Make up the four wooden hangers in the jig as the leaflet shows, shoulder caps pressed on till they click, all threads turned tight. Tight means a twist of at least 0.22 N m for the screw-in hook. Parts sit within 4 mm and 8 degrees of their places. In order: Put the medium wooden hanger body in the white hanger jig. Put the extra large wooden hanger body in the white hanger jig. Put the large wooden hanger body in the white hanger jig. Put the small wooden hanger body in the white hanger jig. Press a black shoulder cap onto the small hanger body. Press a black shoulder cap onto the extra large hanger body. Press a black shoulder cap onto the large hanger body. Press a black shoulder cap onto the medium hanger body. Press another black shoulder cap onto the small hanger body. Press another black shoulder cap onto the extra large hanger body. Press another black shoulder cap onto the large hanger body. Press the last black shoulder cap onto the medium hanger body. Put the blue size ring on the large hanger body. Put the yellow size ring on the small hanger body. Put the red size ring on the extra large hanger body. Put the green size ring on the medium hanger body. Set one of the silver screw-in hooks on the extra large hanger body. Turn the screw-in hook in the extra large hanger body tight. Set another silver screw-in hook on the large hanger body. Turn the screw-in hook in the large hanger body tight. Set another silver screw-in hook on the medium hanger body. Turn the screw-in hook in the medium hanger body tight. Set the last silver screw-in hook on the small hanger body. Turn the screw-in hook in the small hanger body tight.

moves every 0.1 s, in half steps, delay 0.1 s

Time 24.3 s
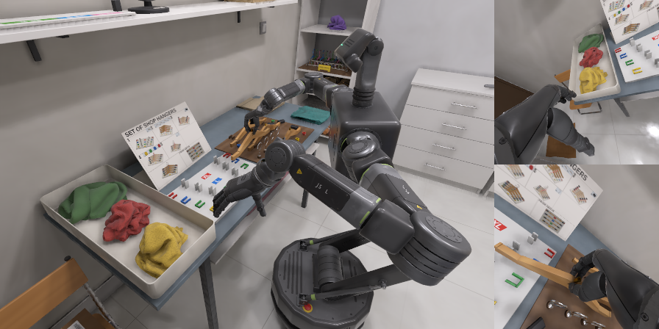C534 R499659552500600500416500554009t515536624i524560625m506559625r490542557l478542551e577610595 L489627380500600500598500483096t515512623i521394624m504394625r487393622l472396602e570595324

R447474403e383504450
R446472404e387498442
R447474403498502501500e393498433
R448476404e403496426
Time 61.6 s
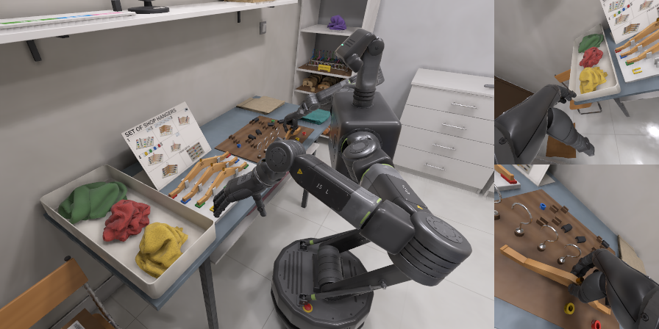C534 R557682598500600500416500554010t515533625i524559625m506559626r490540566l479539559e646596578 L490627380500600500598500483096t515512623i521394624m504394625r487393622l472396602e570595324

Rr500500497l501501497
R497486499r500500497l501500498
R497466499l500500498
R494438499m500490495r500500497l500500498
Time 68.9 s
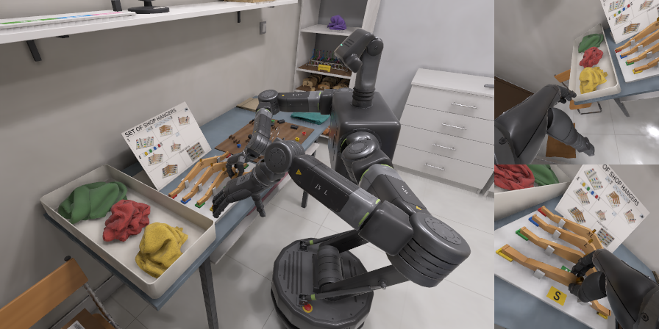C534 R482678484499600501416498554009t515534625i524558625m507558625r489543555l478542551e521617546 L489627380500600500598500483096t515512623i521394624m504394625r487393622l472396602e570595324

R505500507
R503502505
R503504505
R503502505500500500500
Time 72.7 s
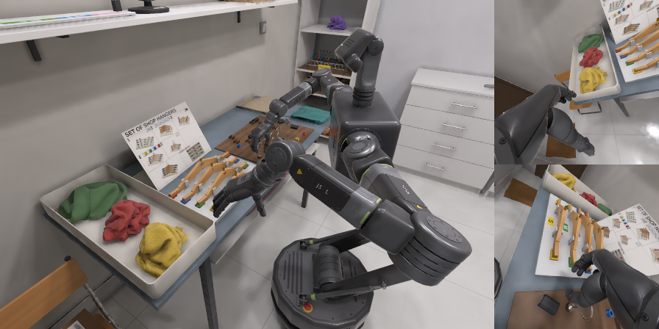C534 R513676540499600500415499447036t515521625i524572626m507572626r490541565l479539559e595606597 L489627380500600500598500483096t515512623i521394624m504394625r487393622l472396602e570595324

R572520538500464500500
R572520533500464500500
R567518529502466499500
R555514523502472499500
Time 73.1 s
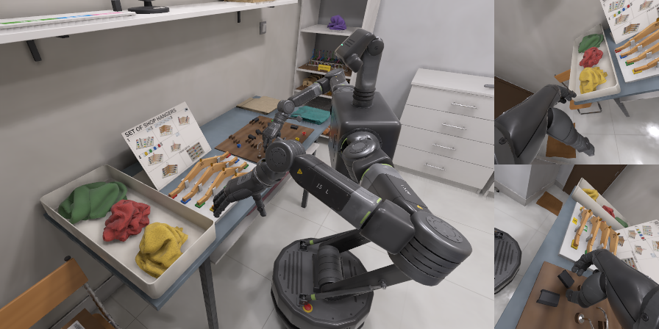C534 R529680548499600500431499427036t515521625i524572626m507572626r490541565l479539559e611606595 L490627380500600500598500483096t515512623i521394624m504394625r487393622l472396602e570595324

R537510515500478500500
R518504509
hold
R498500501
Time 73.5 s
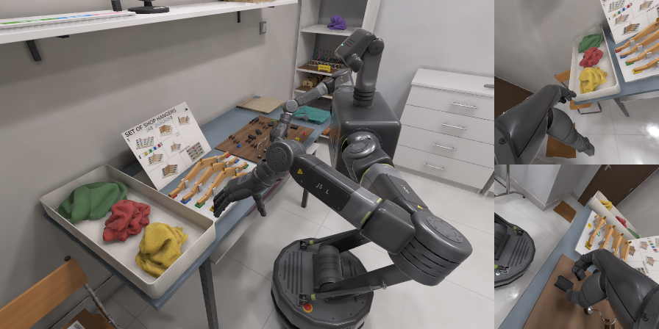C534 R538683551499600500443499418036t515521625i524572626m507572626r490541565l479539559e617605594 L490627380500600500598500483096t515512623i521394624m504394625r487393622l472396602e570595324

hold
hold
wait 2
R494500499
hold
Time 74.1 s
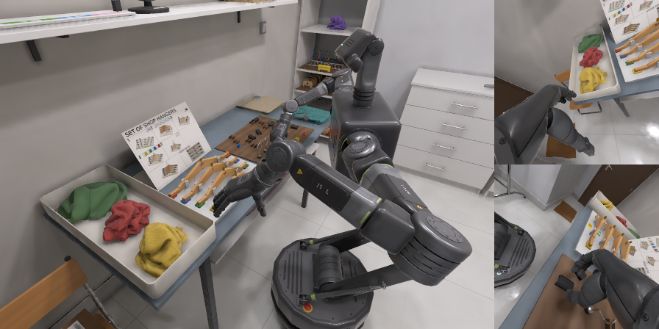C534 R538683551499600500443499418036t515521625i524572626m507572626r490541565l479539559e617605594 L490627380500600500598500483096t515512623i521394624m504394625r487393622l472396602e570595324

hold
hold
R499520498501502497500
R497542495
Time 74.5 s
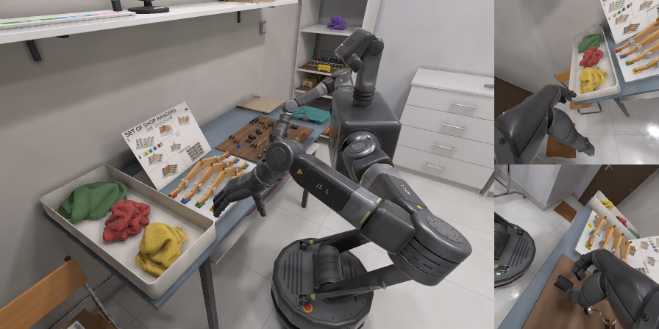C534 R537683551499600500443499417036t515521625i524572626m507572626r490541565l479539559e617605594 L490627380500600500598500483096t515512623i521394624m504394625r487393622l472396602e570595324

R497552495
R499548498500502500500
R498530501
hold
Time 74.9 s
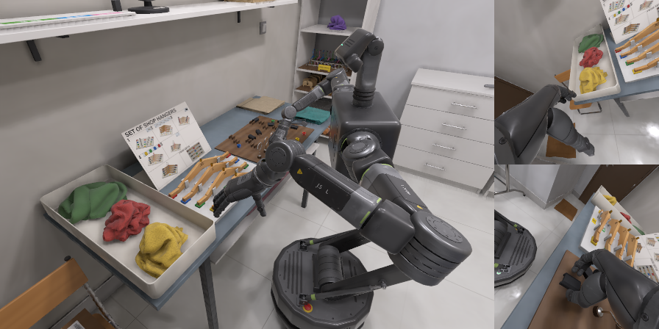C534 R537692550501600500442500418036t515521625i524572626m507572626r490541565l479539559e611606595 L489627380500600500598500483096t515512623i521394624m504394625r487393622l472396602e570595324

hold
hold
R500500500
R500504500
R499506498
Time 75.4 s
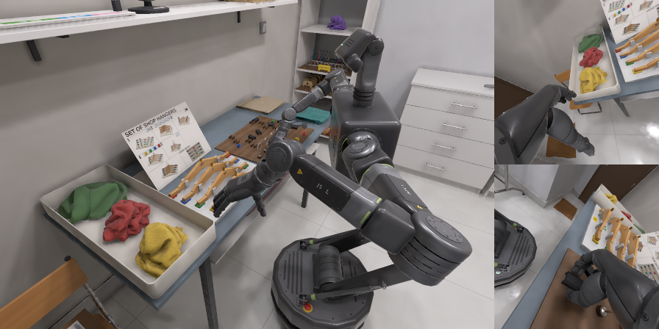C534 R537694550500600500442500419036t515521625i524572626m507572626r490541565l479539559e610606595 L490627380500600500598500483096t515512623i521394624m504394625r487393622l472396602e570595324

R497506499
R498506501
R498506501
R498506501
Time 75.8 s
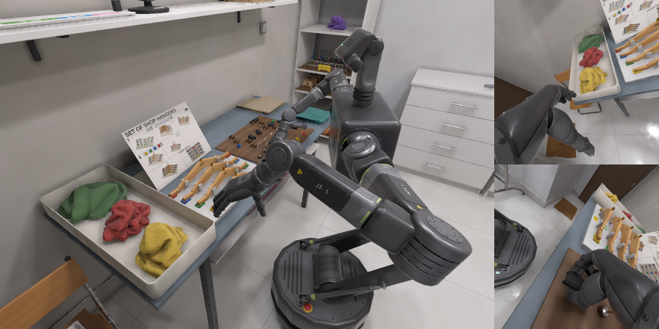C534 R537695550500600500442500419036t515521625i524572626m507572626r490541565l479539559e610606596 L490627380500600500598500483096t515512623i521394624m504394625r487393622l472396602e570595324

R498500501m499501500
hold
Rt500500499m499501499
hold
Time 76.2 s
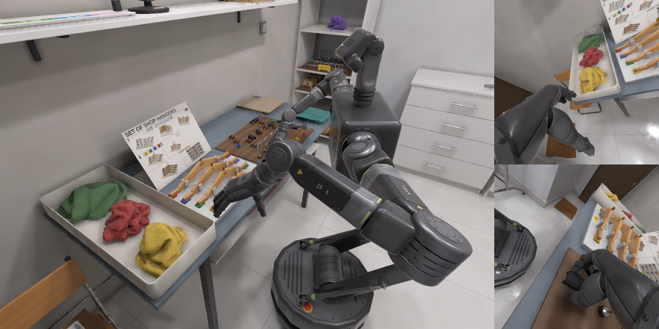C534 R537695550500600500442500419036t515521625i524572626m506572626r490541565l479539559e609606596 L490627380500600500598500483096t515512623i521394624m504394625r487393622l472396602e570595324

hold
Rm501500500
Rt500503501i500495500m501497501
R499498498i500494500m500496501
R499496498500498500500t500504500i500494499m500495500
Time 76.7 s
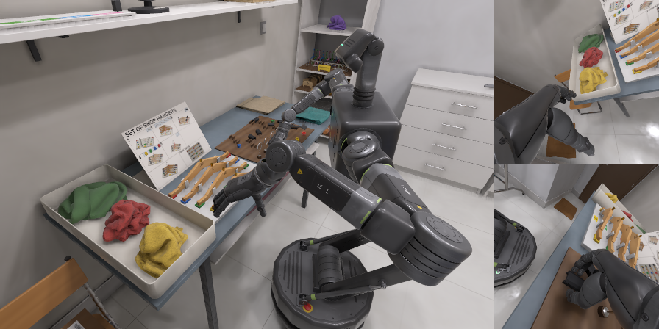C534 R537695550500600500442500419034t515522624i524570626m506571625r490541565l479539559e609606596 L490627380500600500598500483096t515512623i521394624m504394625r487393622l472396602e570595324

Rt500506500i500494500m500494500
Ri500495500m500494500
Rt500504500i500495500m500495500
Rt500502499i500498499m500499499
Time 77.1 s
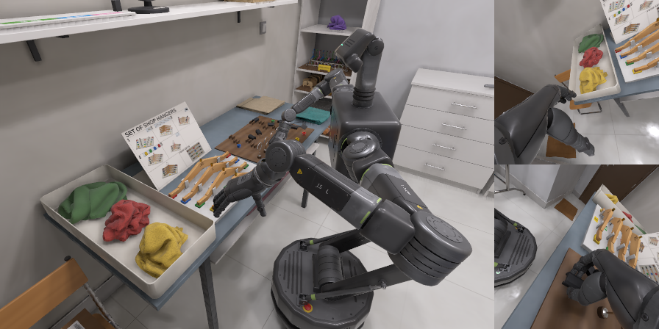C534 R537695550500600500443500418024t515526625i524564626m506565626r490541565l479539559e610606596 L490627380500600500598500483096t515512623i521394624m504394625r487393622l472396602e570595324

Rt500509497i499496498m500497498r500500499l500500499
Rt501516496i499493498m500494498r500500497l500500497
Rt502519495i498491498m500492497
Rr500500497l501501497
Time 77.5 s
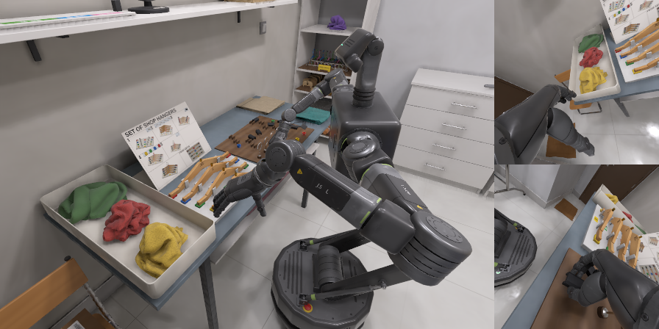C534 R537695550500600500443500418021t515528624i524564626m507565625r490541563l479539557e610606596 L490627380500600500598500483096t515512623i521394624m504394625r487393622l472396602e570595324

Ri498490497r500500497l501501498
R497484499500502500500i499490497m499492497l501501498
R494462499500504500500r500501497l500500498
R473448485500512500500
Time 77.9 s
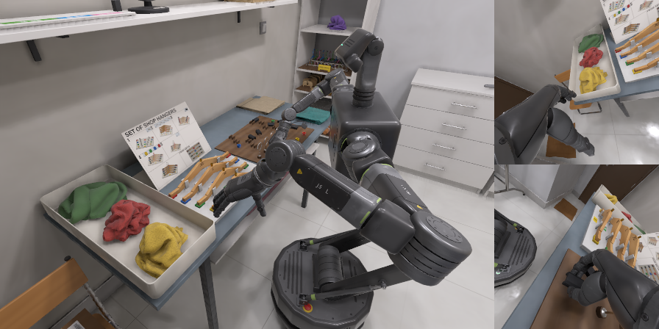C534 R537691550500600500442500419021t515528624i524563626m506564625r490541560l479540554e611606595 L489627380500600500598500483096t515512623i521394624m504394625r487393622l472396602e570595324

R444446465500524500500r500501497l500500498
R420452451500532500500
R409460446500534500500
R406464441498536501500r500501498l500501499
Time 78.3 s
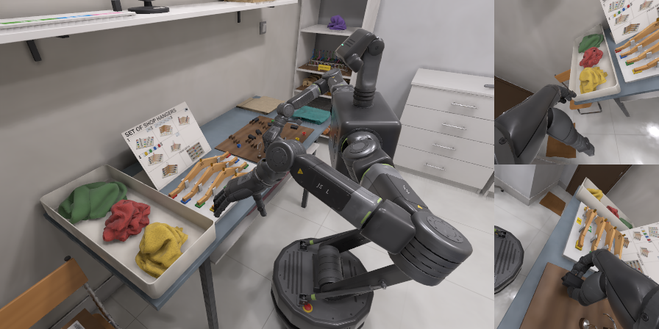C534 R525682543500600500429500430021t515528624i524563626m506564625r490542557l479540552e606606596 L490627380500600500598500483096t515512623i521394624m504394625r487393622l472396602e570595324

R406468438498536501500
R409470432498536501500
R413472431500536500500e380502481
R416472427500536500500e375500470
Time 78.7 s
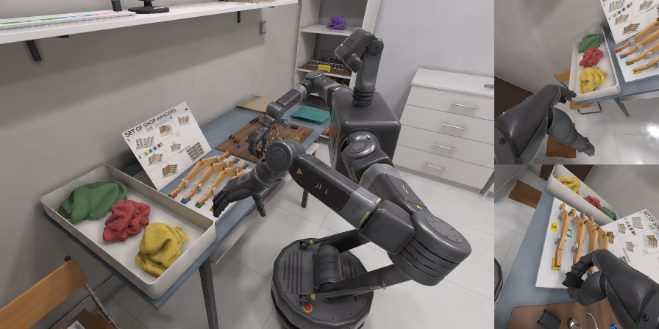C534 R506676529500600500414500450021t515528624i524563626m506564625r490543556l478541551e584608596 L489627380500600500598500483096t515512623i521394624m504394625r487393622l472396602e570595324

R419472425500536500500
R424472419498536501500
R429470418498536501500
R435470413500536500500
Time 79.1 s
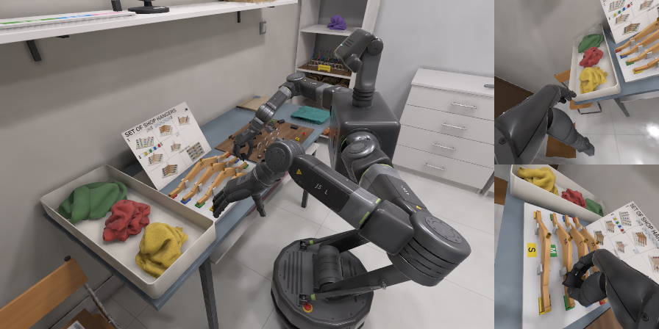C534 R489670513500600500404500473021t515528624i524563626m506564625r490543556l478541551e558609588 L489627380500600500598500483096t515512623i521394624m504394625r487393622l472396602e570595324

R441470407501536502500e388496412
R446472404501536502500e396492402
R449472402500536500500e404492393
R455474400500536500500e415494384
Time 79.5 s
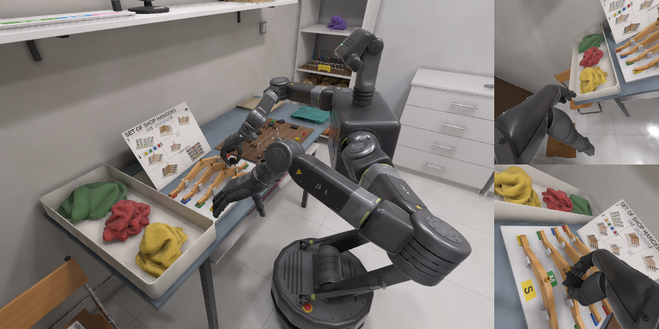C534 R477665494500600500400500499021t515528624i524563626m506564625r490543556l478541551e535609570 L489627380500600500598500483096t515512623i521394624m504394625r487393622l472396602e570594324

R459476399498536501500e427494380
R464488399499534503500e440500374
R464504396501534502500e450508364
R471530406500534500500e465522369
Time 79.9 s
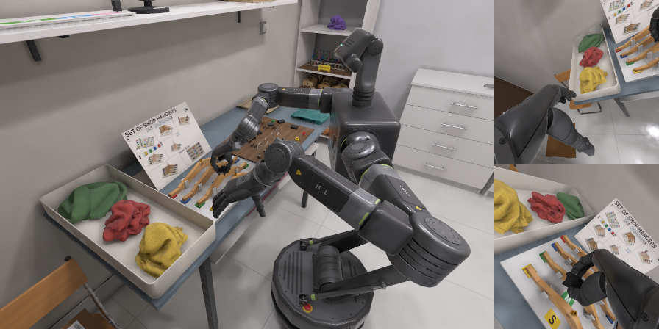C534 R468661472500600500403500525021t515528624i524563626m506564625r490543556l478541551e519608545 L489627380500600500598500483096t515512623i521394624m504394625r487393622l472396602e570595324

R478558418500536500500e479538378
R483576444499532503500e493560402
R491580470499528503500e505572431
R498570489498522501500
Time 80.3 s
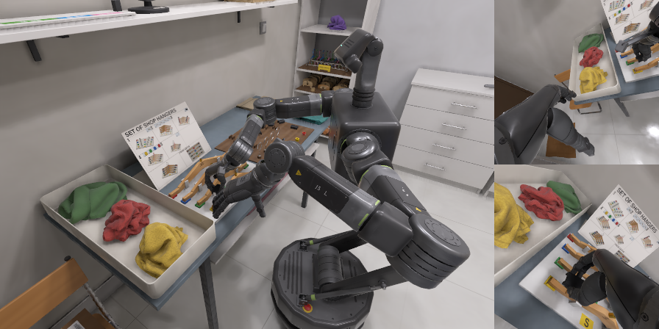C534 R463674456500600500412500547021t515528624i524563626m506564625r490543556l478541551e514615520 L489627380500600500598500483096t515512623i521394624m504394625r487393622l472396602e570595324

R502552499500514500500
R501528502501508502500
R501512502
hold
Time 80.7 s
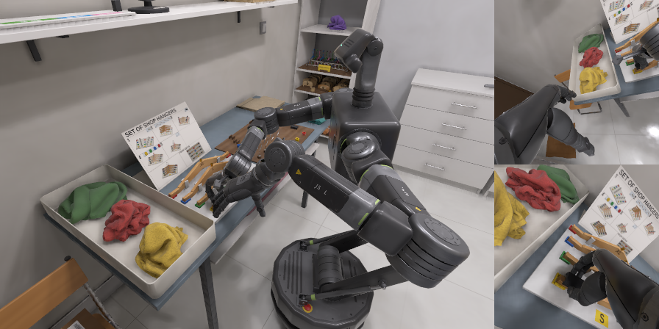C534 R463684456500600501417500556021t515528624i524563626m506564625r490543556l478541551e516624514 L489627380500600500598500483096t515512623i521394624m504394625r487393622l472396602e570595324

hold
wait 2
R501496502
R504494502
hold
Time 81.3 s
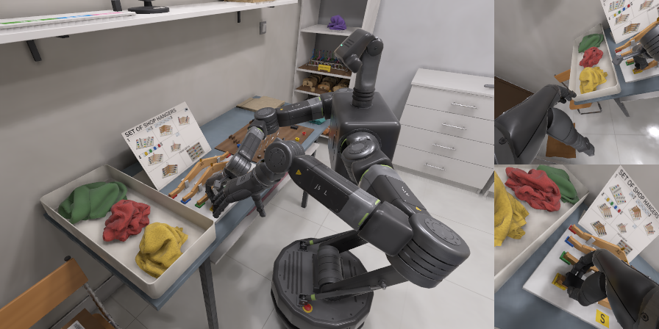C534 R463684455500600501417499556021t515528624i524563626m506564625r490543556l478541551e516625514 L489627380500600500598500483096t515512623i521394624m504394625r487393622l472396602e570595324

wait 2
R501500502
R501504502499504498500
R499508503499508498500
R499510503500508500500
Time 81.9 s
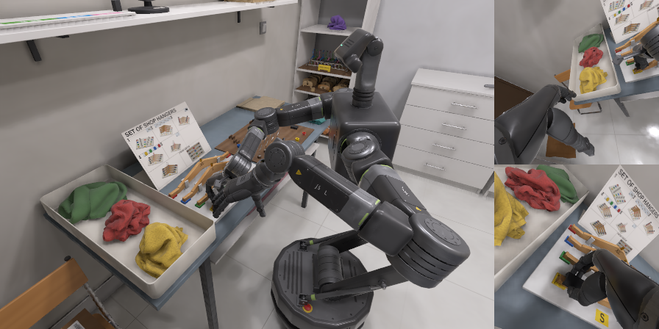C534 R463684456500600500418500557021t515528624i524563626m506564625r490543556l478541551e516625514 L489627380500600500598500483096t515512623i521394624m504394625r487393622l472396602e570595324

R501510502
R501510502
R501508502
R501508502
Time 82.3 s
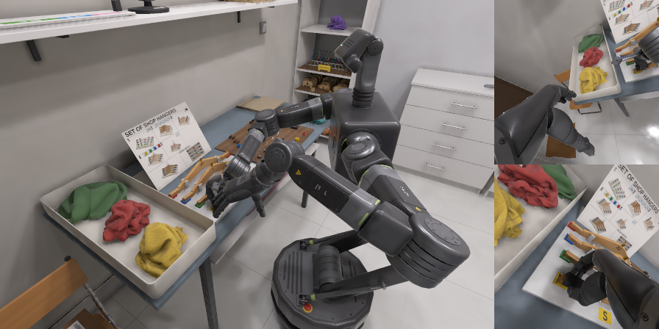C534 R463686456500600500420500559021t515528624i524563626m506564625r490543556l478541551e516626512 L489627380500600500598500483096t515512623i521394624m504394625r487393622l472396602e570595324

R501508502
R501508502e505516497
R501508502e507522495
R501506502e507516495
